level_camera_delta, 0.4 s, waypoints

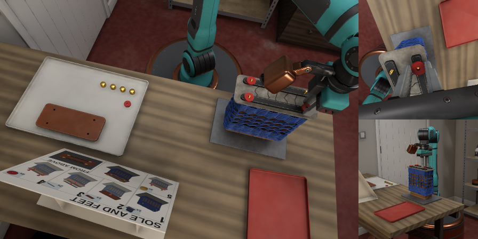R 374 553 290, 0 100 0, -23 0 -97, 26. Base. Camera 826, 4 91 40, 100 -5 0

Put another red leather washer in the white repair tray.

R431471519500500500474 B500500500
